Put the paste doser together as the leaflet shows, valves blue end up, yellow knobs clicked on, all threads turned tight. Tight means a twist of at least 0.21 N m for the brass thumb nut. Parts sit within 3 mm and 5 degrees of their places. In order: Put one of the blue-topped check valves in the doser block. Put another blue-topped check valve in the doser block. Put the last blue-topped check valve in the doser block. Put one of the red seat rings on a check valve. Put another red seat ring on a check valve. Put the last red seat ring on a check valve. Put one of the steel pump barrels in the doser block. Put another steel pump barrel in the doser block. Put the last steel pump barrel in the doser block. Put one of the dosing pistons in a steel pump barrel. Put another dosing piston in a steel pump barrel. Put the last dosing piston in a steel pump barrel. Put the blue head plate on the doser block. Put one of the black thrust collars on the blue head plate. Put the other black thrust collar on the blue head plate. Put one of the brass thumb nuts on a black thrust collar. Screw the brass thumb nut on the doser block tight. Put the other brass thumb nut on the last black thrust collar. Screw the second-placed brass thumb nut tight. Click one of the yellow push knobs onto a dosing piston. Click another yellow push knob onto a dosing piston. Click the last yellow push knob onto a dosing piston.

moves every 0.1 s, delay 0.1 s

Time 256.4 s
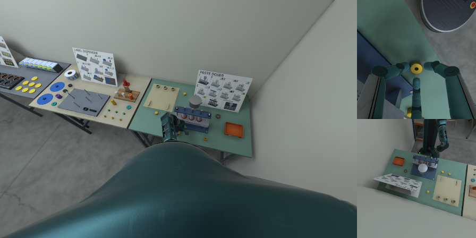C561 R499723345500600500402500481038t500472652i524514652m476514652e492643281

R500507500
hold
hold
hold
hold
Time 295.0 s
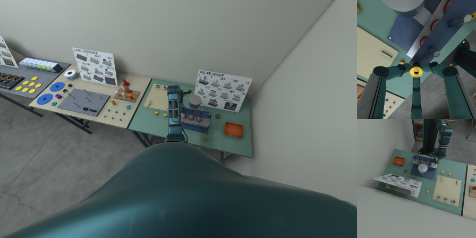C561 R497679374500600499485499401028t500477651i520511651m482510651e496637293

Rt500501500i498499500m504498498
R500500500500501500500t500510496i485492493m516491492
R500500499500502500500t500519491i475485484m526485483
R500500500500503500500t500522488i472484481m529483480
R500500500500503500500
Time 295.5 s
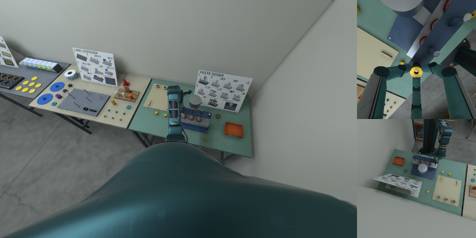C561 R497679374500600500483499402024t500479650i517510650m484509651e496637292

R500499500500502500500t500521489i474485482m527484481
R500499500500506500500
R500500500500524500500
R500500499500543500500
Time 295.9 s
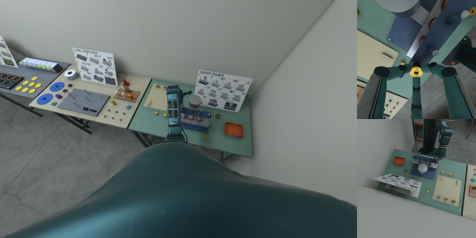C561 R497679374500600499477499403023t500479650i517510650m484509650e496637293

R500500499499551499500
R500500499499553499500
R500499499500553500500
R500499499500553500500
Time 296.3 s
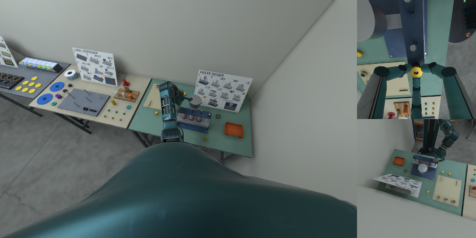C561 R497679374499600499425499434023t500479650i517510650m484509650e491632299

R500499499499553500500
R500499499499552500500
R500499499499551500500
R500499499499548500500
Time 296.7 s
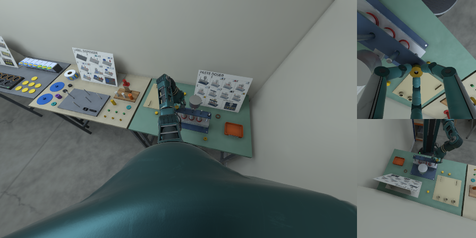C561 R497679374499600501402499519023t500479650i517510650m484509650e489620311

R500499498499531500500
R500499498500511500500
R500499498500502500500
hold
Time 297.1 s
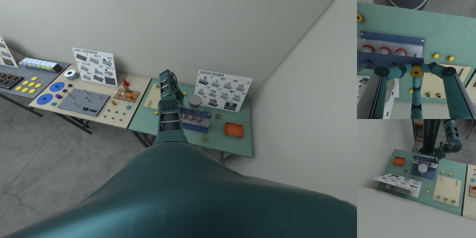C561 R497679374500600501421499562023t500479650i517510650m484509651e490608319

hold
R500499498500498500500t500517492i479487487m523486485
R500499498500497500500t500507497i491495496m509494495
R500499498500497500500t500499500i500500501m500500501
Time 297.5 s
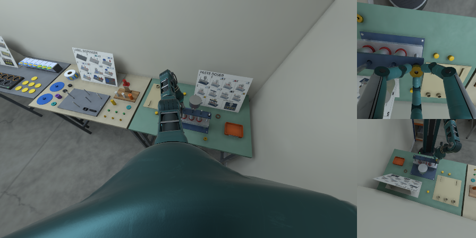C561 R497679374500600501421499562023t500479650i517510650m484509651e490608319

R500499498500493500500t500499500i501500500m499500500
R499500499500475501500t500498499i501501499m499500499
R499501500500456501500t500499500m500500499
R500500499500447500500
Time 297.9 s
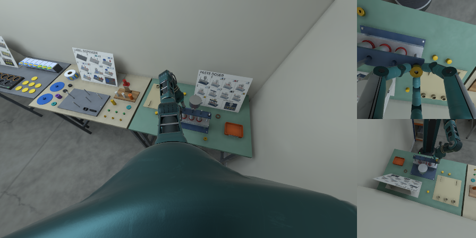C561 R497678374500600500416499554028t500477650i519511651m481511652e489613317

R500500499501446499500
R500501500501446499500
R500501500501446500500
R501500499500447500500t500501499
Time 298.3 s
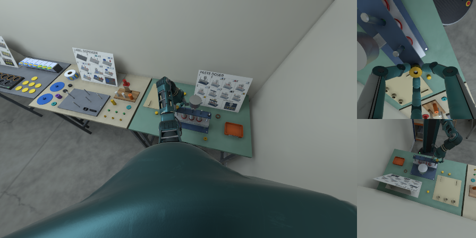C561 R497679374499600499405499468029t500476651i519511650m481511651e490628304

R501500499500447500500
R500500500501447500500
R500500500501451500500
R500500500501470500500
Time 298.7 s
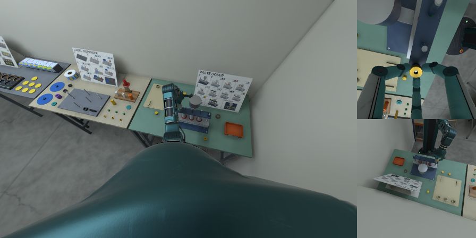C561 R497679374500600499458499409029t500476650i519511650m481511651e494636294

R501500500500489501500
hold
hold
R500500500500502500500t500497503i502501503m500500502
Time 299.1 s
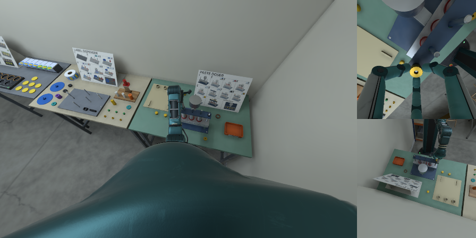C561 R497679374500600499485499401029t500476650i519511650m481511651e496637293

R500500500500503500500t500499503i500500503m502499502
R499500500500503500500t500501502m503498501
R500500500500503500500t500504500i496498500m505497500
R500500500500503500500t500505500i495497500m506497500
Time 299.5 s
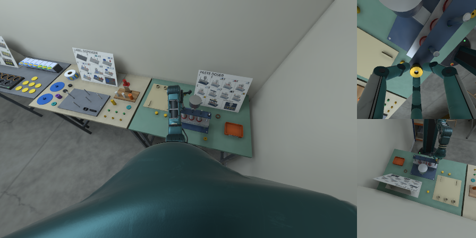C561 R497679374500600499482499402030t500475652i521512653m481511653e496637293

R500500500500506499500t500505500i499499499m501499499
R500501499500524500500t500509496i488493493m513492492
R500501499499543500500t500516491i478487486m523487485
R500501500499551500500t500520489i475486484m527485482
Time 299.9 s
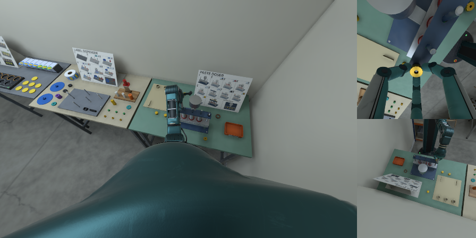C561 R497679374500600500471500404026t500478653i519511653m483510654e495636293

R500500500500552499500t500522488i474485483m529484480
R500499499500553499500t500524487i471483480m531482477
R500499499500553500500t500525486i470483479m532481476
R500499499499553500500
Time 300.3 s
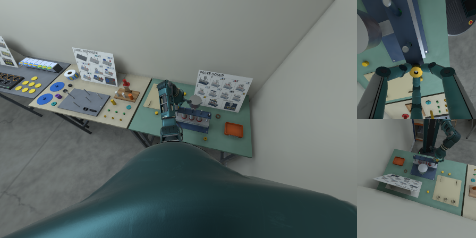C561 R497679374499600500413499451023t500479652i517510651m484509652e490630302

R500499499499552500500
R500499499499551500500
R500499499499548500500
R500499498499531500500
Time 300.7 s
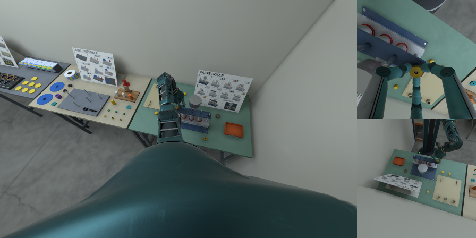C561 R497679374499600501407499537022t500479652i517510651m484509652e489615315

R500499498500512500500
hold
hold
R500499498499498500500t500520490i475486485m527484482
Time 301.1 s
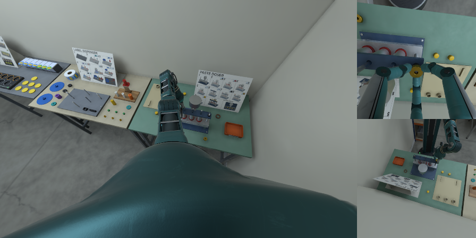C561 R497679374500600501422499562022t500479651i517510651m484509652e490608319

R500499498499497500500t500508497i490494496m511493495
R500499498500496500500t500499500i501500500m500500501
R500499498500493500500t500499500m499500500
R500500498500475500500t500499499i501501499m499501499
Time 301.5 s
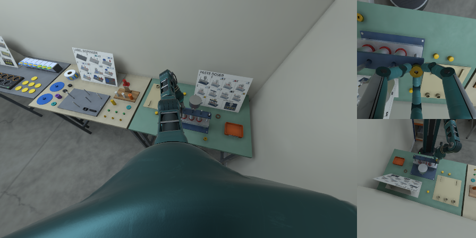C561 R497679374500600500420500560025t500478652i518510652m483510653e490608319

R499501499500456501500t500498500i501501500m499500499
R499501499500447500500t500497500i502501500
R500500500501445500500i501501500m500500499
R500500500501446500500t500499500
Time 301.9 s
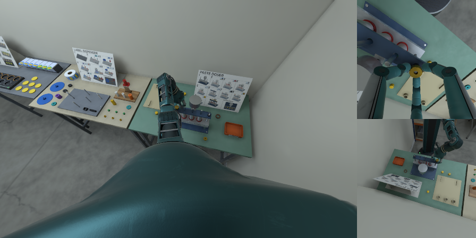C561 R497679374499600499402499520029t500476652i519511652m480511653e489621310

R501500500501447500500t500502500
R501500500501447500500t500501500m498501500
R501500499501447500500i501501500m497502500
R500500499501447500500
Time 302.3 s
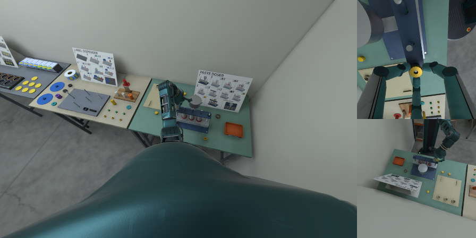C561 R497679374499600499426499433030t500476652i520512652m480511652e492633298

R500500500501450500500
R501500501501469500500
R501500500
R500500500500499500500t500499500
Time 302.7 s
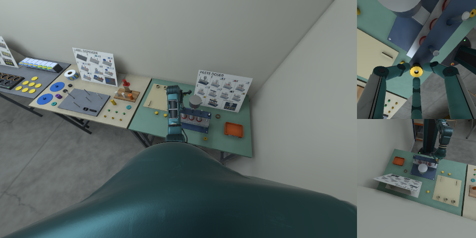C561 R497679374500600500483500401033t500475652i521512652m478513652e496637293

hold
R500500500t500502500i499499500m502499500
R500500500500501500500t500504500i497498500m504498500
R500500499500502500500
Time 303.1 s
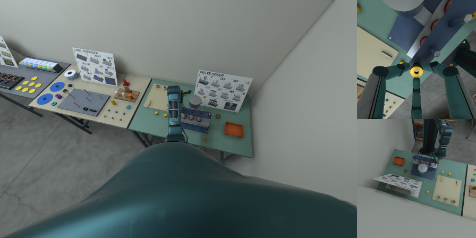C561 R497679374500600500484500401033t500475652i521512652m478513652e496637292

R500500499500503500500t500504500i497498500m504498500
R500501500500503500500t500499500i501501500m504498500
R500501500500503500500m504498500
R500500499500506500500t500505498i494496497m506497497
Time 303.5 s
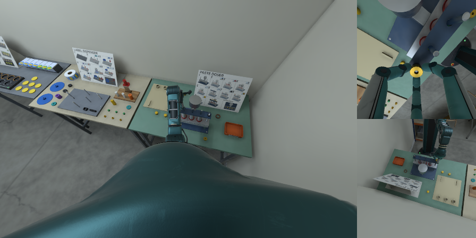C561 R497679374500600500481500402027t500478652i520511652m482510653e496637292

R500500499499524500500t500514494i483490492m515491491
R501500500499543500500
R501500500500551500500t500516493i483490491m517490490
R500500500500553500500t500519492i481489489m519489488
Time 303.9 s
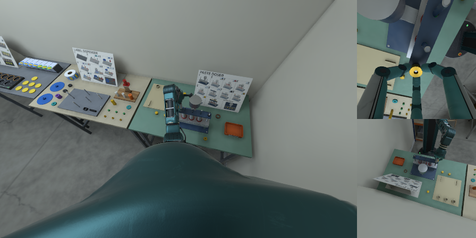C561 R497679374499600499448499415024t500478652i518510651m484509652e493635295

R501500500500553499500t500521490i478487487m522487486
R501500499499553499500t500523488i475485484m525485483
R500500499499552500500t500525486i472484481m528483480
R500499499500552500500t500526486i471483480m529483479
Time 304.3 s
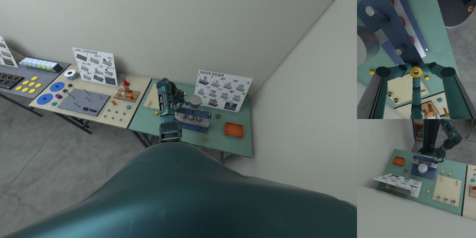C561 R497679374499600500402499479023t500479652i517510651m484509651e489627305

R500499499500552500500m529483479
R500499499499549500500m529482479
R500499498499531500500
R500499498500511500500
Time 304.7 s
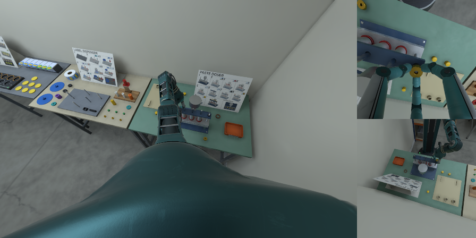C561 R497679374500600501411499546023t500479652i517510651m484509651e489610318

hold
hold
R500499498500498501500t500521489i476486485m524485484
Rt500508497i490494496m510494495
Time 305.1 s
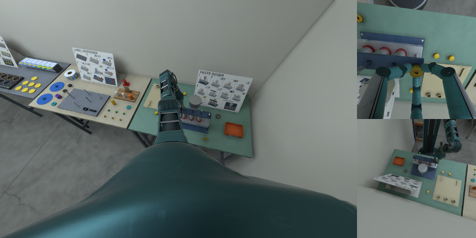C561 R497679374500600501422500562023t500480652i517510651m484509651e490608320

R500499498500497500500t500499500i500500501m500500501
R500499498500492500500t500499500i501500500m499500500
R500500499500475500500t500498499i501501499m499500499
R499501499500456500500i501501499m500500499
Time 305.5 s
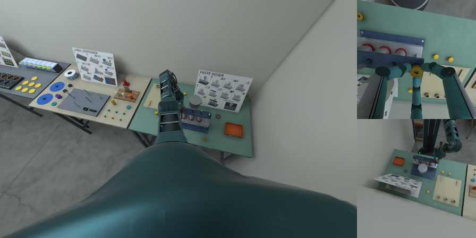C561 R497679374500600500418499557027t500478652i519511652m481511653e490610319

R499501499500448500500t500498500m500500499
R500500499500446500500
R500500500501446500500
R500500500501446500500t500501500
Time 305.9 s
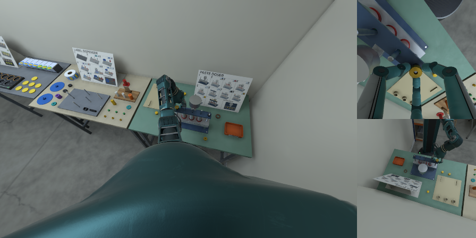C561 R497679374499600499400499499029t500476651i520511651m481511652e489625307

R501500500501446500500
R501500500501447500500
R500501500501447500500
R500500500501451500500
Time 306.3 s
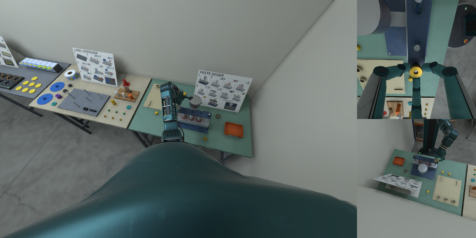C561 R497679374500600499441499419029t500476652i520511651m481511652e493634296

R500500500501469500500
R501500500
hold
R500500500
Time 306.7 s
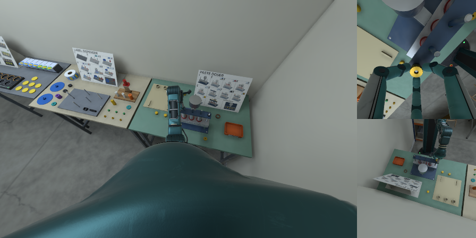C561 R497679374500600500485500401029t500476652i520512651m481511652e496637293

Rt500501501i500500501m501500501
R500500500500501500500t500503501i498499501m503499501
R500500500500502500500t500504501i497498501
R500500499500503500500t500500499i496498500m504498500
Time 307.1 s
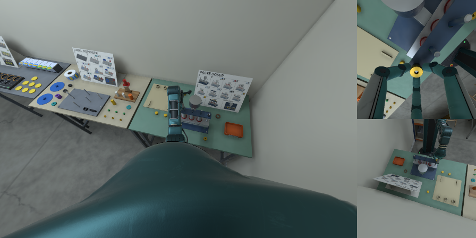C561 R497679374500600500484500401028t500477653i520512652m481511652e496637292

R500501499499503500500t500506497i493496496m507496496
R500501500499503500500t500516492i481489489m519489488
R500500500500506500500t500526487i472484480m529483479
R500500500500524500500t500526486i470482479m530482478
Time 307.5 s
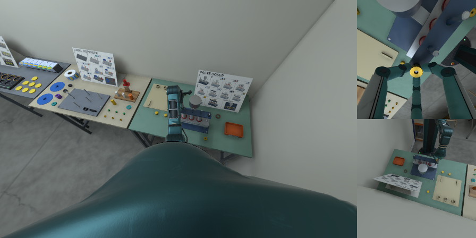C561 R497679374500600499479499402024t500478652i518510652m483510652e496637293

R500500499500543500500
R500500499500551500500
R500500499499553500500
R500499499499553499500
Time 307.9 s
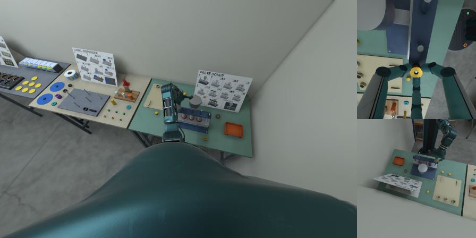C561 R497679374499600500439499420023t500480652i517510651m484509651e492634296

R500499499499553499500
R500499499500553500500
R500499499500552500500
R500499499499551500500
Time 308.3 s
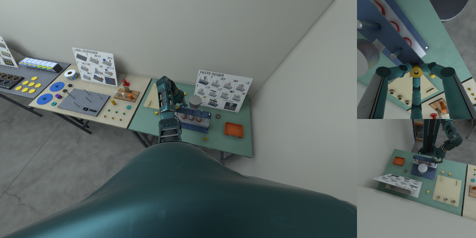C561 R497679374499600500400499499023t500480652i517510651m484509651e489623308

R500499499499548500500
R500499498500531500500
R500499498500512500500
hold
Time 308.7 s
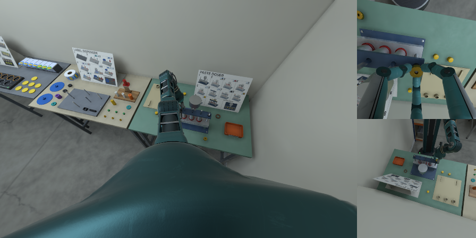C561 R497679374500600501420499560023t500480652i517510651m484509651e490609319

hold
R500499498500498501500t500520490i476486485m525485484
R500499498500497500500t500508496i490494495m510494495
R500499498500496500500t500499500i501500500m500500501
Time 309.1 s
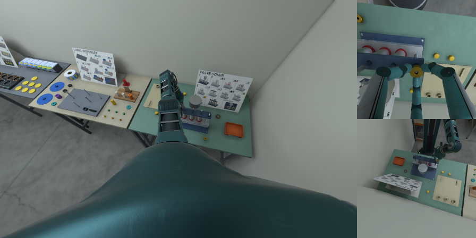C561 R497679374500600501421499562023t500480652i517510651m484509652e490608319

R499499498500493500500t500499500m499500500
R499500499500475501500t500498500i501501500m499500499
R499501500500456501500t500498500i502501500m499500499
R500500500500447500500
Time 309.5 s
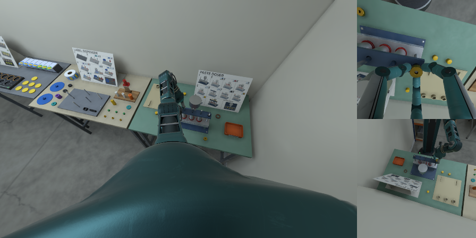C561 R497679374500600501416499554027t500478652i519511652m481511653e489613316

R500500500501446499500
R500500500501446499500
R500500499500446500500m499500500
R501500499500447500500
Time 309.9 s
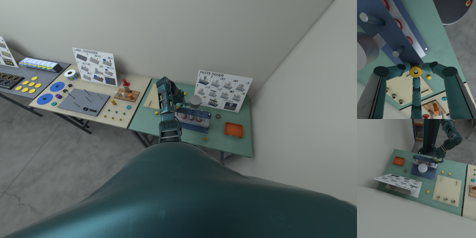C561 R497679374499600499405499468030t500476652i520512652m480511652e490628304

R501501500501447500500
R500501500501447500500t500501500
R500500500501451500500m499501500
R501500500501469501500t500500499
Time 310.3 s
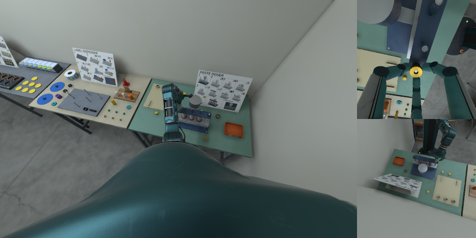C561 R497679374500600499458499409031t500476652i521512652m480512652e494636294

R501500500t500499500
R501500500500499500500t500499500i501500500
hold
Rt500501501i499499501m502499501
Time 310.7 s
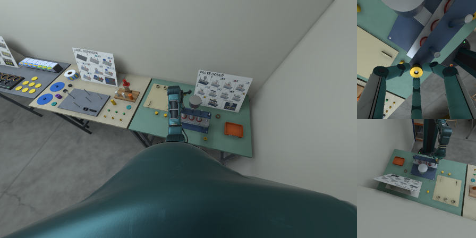C561 R497679374500600500484500401032t500475652i521512652m479512652e496637292

R499500500500501500500t500503501i497498501m504498501
R500500499500502500500t500504500i496498500m504498500
R500500500500503500500t500505500i495497500m505497500
R500500500500503500500t500501500i499500500m505497500
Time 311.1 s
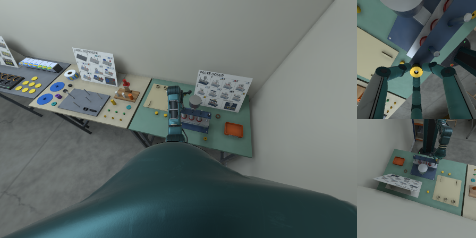C561 R497679374500600500482500402027t500477653i519511653m482511653e496637292

R500500500500503500500t500506497i492495496m508495496
R500501499500506500500t500516492i479488488m520489488
R500501500499524500500t500520490i475485484m524486484
R500500500499543500500i476486485m523487485
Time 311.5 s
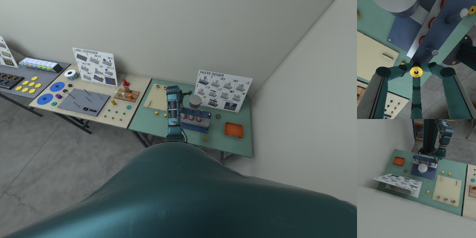C561 R497679374500600500472500404024t500479652i518510652m484509653e496637292

R500500500500551500500t500520490i475486484m524486484
R500500499500553499500t500523488i473484482m527485481
R500499499500553499500t500525486i470482479m529483478
R500499499500553500500t500526486i469482478m531482477
